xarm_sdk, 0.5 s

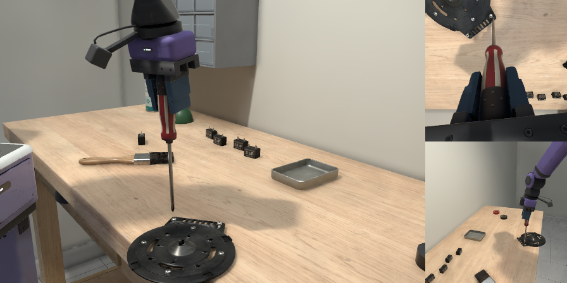R 694 106 210, 11 14 -98, -84 54 -2, 27. Camera 836 -494 331, -12 95 -29, 99 13 1
arm.set_servo_cartesian([693.8, 105.7, 209.5, -179.0, 10.3, -122.2])
arm.set_gripper_position(246)

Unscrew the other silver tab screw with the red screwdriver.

arm.set_servo_cartesian([695.9, 100.8, 203.5, -179.0, 10.2, -122.1])
arm.set_gripper_position(159)
